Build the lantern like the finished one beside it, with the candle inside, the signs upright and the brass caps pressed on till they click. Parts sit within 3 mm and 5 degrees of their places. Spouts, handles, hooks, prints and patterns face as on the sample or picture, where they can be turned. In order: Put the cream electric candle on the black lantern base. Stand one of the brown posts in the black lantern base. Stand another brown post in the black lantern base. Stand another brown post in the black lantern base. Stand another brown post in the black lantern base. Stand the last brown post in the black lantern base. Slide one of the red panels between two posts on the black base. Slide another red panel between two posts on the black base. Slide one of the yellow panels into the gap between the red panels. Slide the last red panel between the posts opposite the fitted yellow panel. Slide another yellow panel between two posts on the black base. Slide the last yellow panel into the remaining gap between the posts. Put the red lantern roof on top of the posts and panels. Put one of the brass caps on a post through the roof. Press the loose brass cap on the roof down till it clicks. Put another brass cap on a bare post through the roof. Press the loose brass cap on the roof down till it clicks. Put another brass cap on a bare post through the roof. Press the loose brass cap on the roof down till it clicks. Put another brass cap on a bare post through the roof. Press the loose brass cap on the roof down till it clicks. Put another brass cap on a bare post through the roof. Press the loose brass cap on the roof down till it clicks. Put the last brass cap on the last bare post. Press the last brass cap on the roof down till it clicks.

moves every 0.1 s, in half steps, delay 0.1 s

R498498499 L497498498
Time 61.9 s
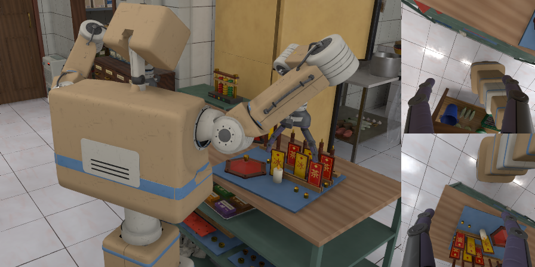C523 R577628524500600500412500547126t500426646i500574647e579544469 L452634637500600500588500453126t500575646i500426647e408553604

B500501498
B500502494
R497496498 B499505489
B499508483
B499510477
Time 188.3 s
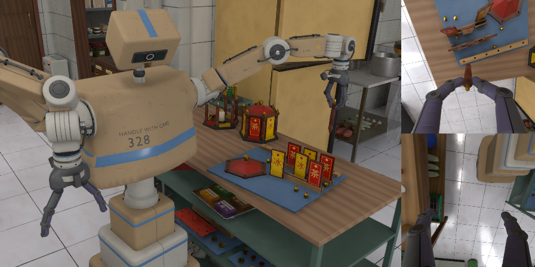C523 R430635447500600500574500567126t500426646i500574647e379546468 L636618614500600500452500588011t500514645i500486646e570562605

B441513500
B436514500
B437514500
B439513500
B443512499
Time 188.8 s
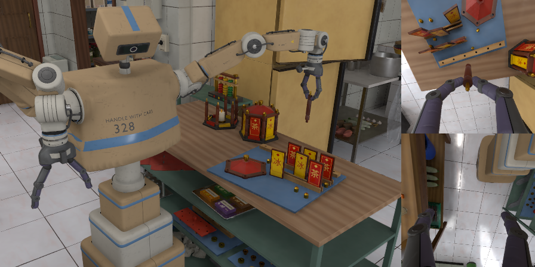C523 R413634476500600500574500567126t500426646i500574647e363546496 L619617643500600500452500588011t500514645i500486646e554563633

B448511499
B457509500
B466507500
B478505500
B491502500
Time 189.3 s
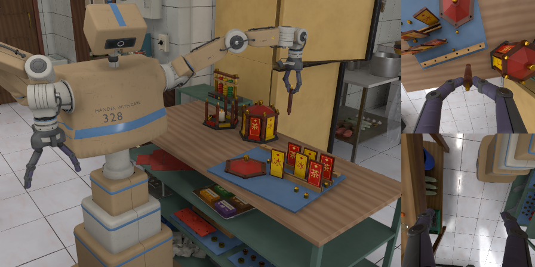C523 R400634499500600500574500567126t500426646i500574647e350546518 L606618665500600500452500588011t500514645i500486646e541563655

hold
hold
hold
hold
hold
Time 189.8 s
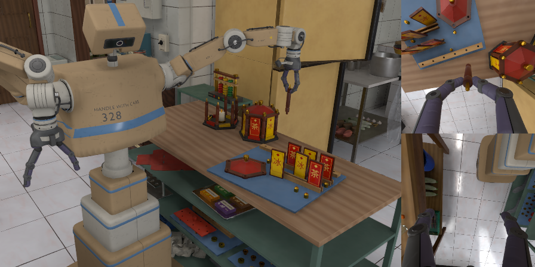C523 R399635500500600500574500567126t500426646i500574647e349546520 L605618666500600500452500588011t500514645i500486646e540563658

hold
hold
L487498513
L474498531
L458496556
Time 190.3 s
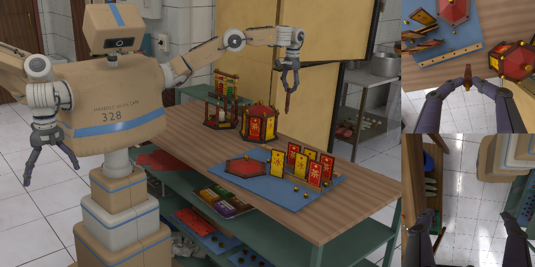C523 R399635500500600500574500567126t500426646i500574647e349546520 L604618668500600500452500588011t500514645i500486646e539562658

L445498576
L437498588
L436500589
L434500588
L434500588
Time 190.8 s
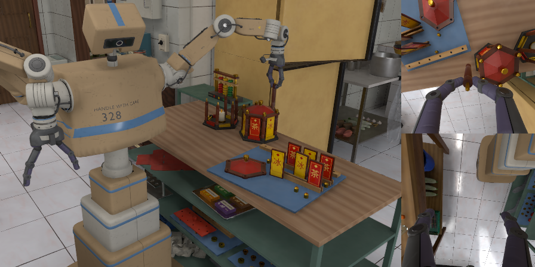C523 R399634500500600500574500567126t500426646i500574647e349546520 L590618688501600500452501588011t500514645i500486646e529550673

L436498589
L435498591
L436498589
L435498591
L435500591
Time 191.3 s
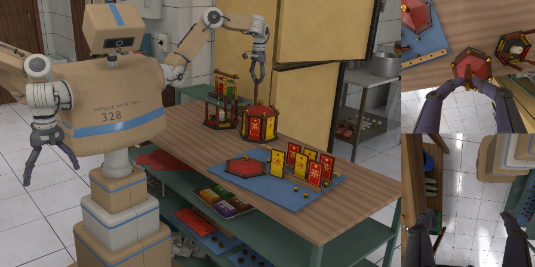C523 R399634500500600500574500567126t500426646i500574647e349546520 L573619712501600500452501588011t500514645i500486646e516546688

L436500589
L437498588
L435498591
L436500592
L436500592
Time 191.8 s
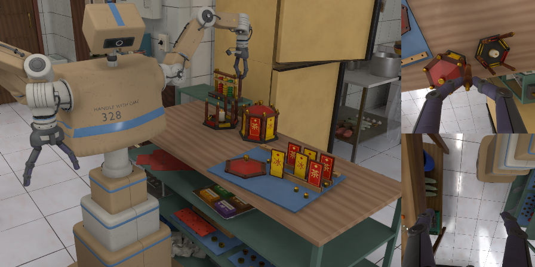C523 R399634500500600500574500567126t500426646i500574647e349546520 L556620736501600499452501588011t500514645i500486646e508546698

L435500591
L436498589
L436500589
L440502587
L443512582
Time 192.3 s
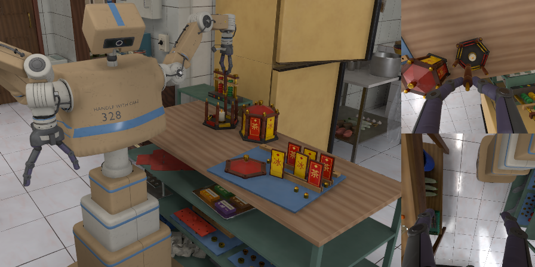C523 R399634500500600500574500567126t500426646i500574647e349546520 L539621760500600499452501588011t500514645i500486646e505553706

L452524569
L459542554
L469558542
L481574526
L489588512
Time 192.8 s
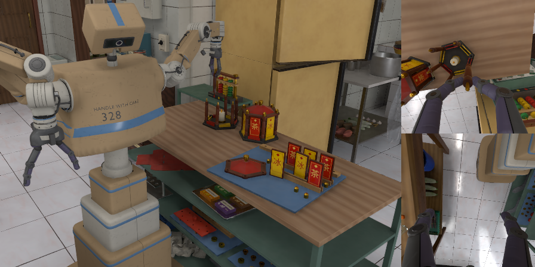C523 R399634501500600500574500567126t500426646i500574647e349546520 L527630777500600499453501588011t500514645i500486646e504565717

L495598504
L499596502
L500570500
L498544499
L497520498
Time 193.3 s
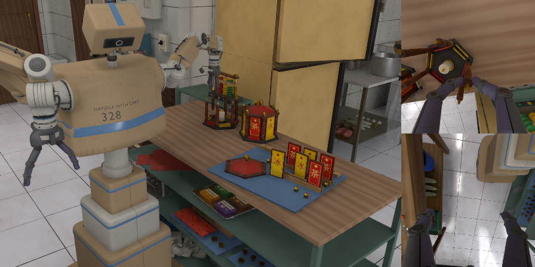C523 R399634501500600500574500567126t500426646i500574647e349546520 L526655779500600500452500588011t500514645i500486646e502575722

hold
hold
hold
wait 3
L494498498
L489500498497500501500
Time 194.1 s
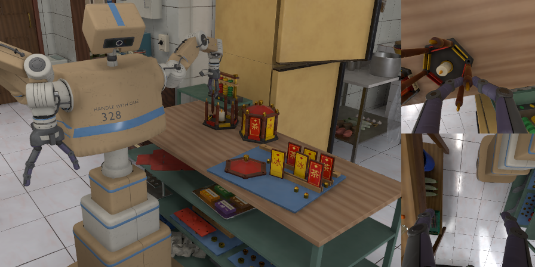C523 R399634501500600500574500567126t500426646i500574647e349546520 L526658779500600500452500588011t500514645i500486646e501576723

L487500498
L488502499498500499500
L491500499
L497500498
L498502499
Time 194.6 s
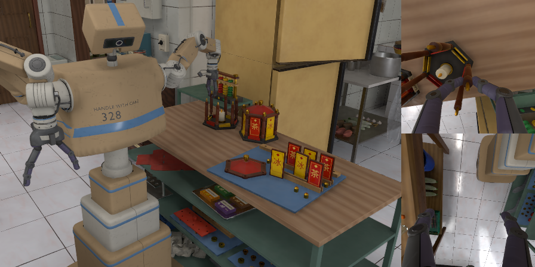C523 R399634501500600500574500567126t500426646i500574647e349546520 L524659779500600499452501588011t500514645i500486646e500576723

L498504499
L498506499
L498508499
L498508499
L497508501
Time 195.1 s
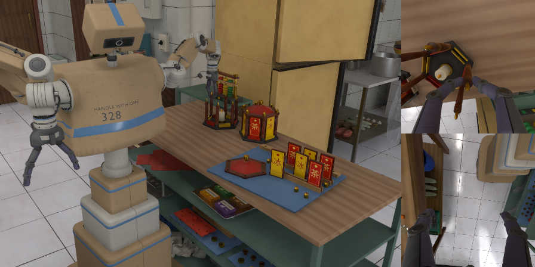C523 R399634501500600500574500567126t500426646i500574647e349546520 L524661779500600499452501588011t500514645i500486646e500577724

hold
hold
L498502499
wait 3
L500508500t500478489i500533481
L500514500t500476487i500535479
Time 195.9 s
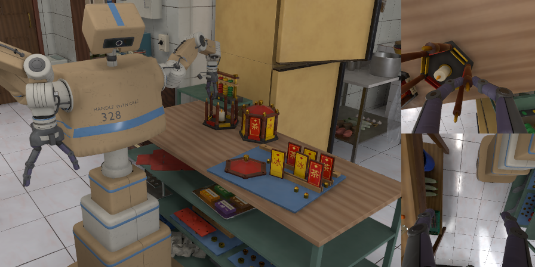C523 R399634500500600500574500567126t500426646i500574647e349546520 L524662779500600499452501588011t500514645i500486646e500578724

L498516499
L498516499
L500512500
hold
hold
